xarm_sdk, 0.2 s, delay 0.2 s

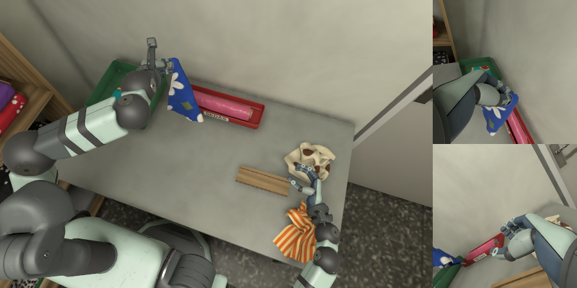R 463 -410 167, 34 94 -1, 94 -34 -1, 39, tips 12 14 105, 18 66 105, 3 66 106, -10 65 102. L 564 30 407, 81 -38 -45, -20 -90 40, 0, tips 10 -36 105, 17 -42 105, 3 -42 106, -11 -39 102. Base. Camera 141 -262 957, 39 15 -91, 34 -94 -1
right.set_servo_cartesian([462.9, -409.8, 166.7, -120.0, -89.2, 10.0])
right.set_gripper_position(415)
right.move_thumb(12.3, 13.6, 104.6)
right.move_index(17.9, 65.5, 105.3)
right.move_middle(3.1, 65.6, 105.5)
right.move_ring(-10.1, 65.4, 102.1)
left.set_servo_cartesian([564.0, 29.7, 407.4, 138.9, -53.0, 22.2])
left.set_gripper_position(0)
left.move_thumb(9.6, -36.0, 104.6)
left.move_index(17.2, -41.6, 105.3)
left.move_middle(2.8, -41.5, 105.5)
left.move_ring(-10.9, -38.7, 101.7)
base.move(0.0, 0.0, 0.0)

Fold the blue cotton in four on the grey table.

right.set_servo_cartesian([463.1, -409.5, 166.6, -120.0, -89.2, 10.0])
right.set_gripper_position(413)
right.move_thumb(12.5, 14.3, 104.6)
right.move_index(17.9, 65.7, 105.4)
right.move_middle(3.1, 65.7, 105.5)
right.move_ring(-10.1, 65.5, 102.1)
left.set_servo_cartesian([565.0, 29.9, 407.0, 137.6, -52.0, 25.3])
left.move_thumb(14.8, -55.0, 96.6)
left.move_index(16.0, -28.7, 99.7)
left.move_middle(3.5, -36.5, 103.0)
left.move_ring(-10.9, -38.6, 101.7)
